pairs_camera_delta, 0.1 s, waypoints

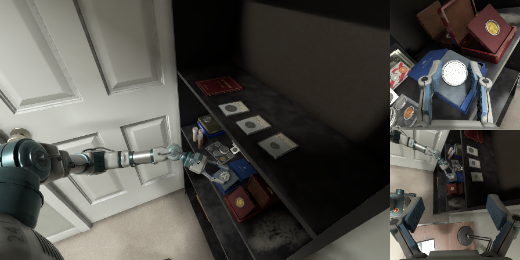R 35 32 44, 0 -6 100, 84 -54 -3, 96. L 113 182 728, 91 41 -8, -41 84 -35, 43. Base. Camera 1437, 0 -74 -67

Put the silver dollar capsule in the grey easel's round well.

R: position x=+0 y=+0 z=+0 rotation rx=+0.0 ry=+0.0 rz=+0.0 | L: position x=+0 y=+0 z=+0 rotation rx=+0.6 ry=-0.8 rz=+0.5 grip=-3 | base forward=+0 left=+0 turn_left=+0.0
